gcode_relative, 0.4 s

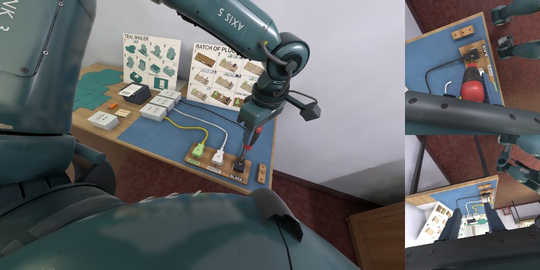R 456 -359 245, 1 66 -75, -100 0 -1, 44. L 387 -2 188, -1 -2 -100, -86 51 0, 32. Base. Head 23 49. Camera 101 30 482, 61 26 -75, 39 -92 0

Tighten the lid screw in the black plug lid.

T2 G91 G1 X-0.9 Y1.0 Z-1.1 A0.1 B-0.2 C-46.3 S0.5
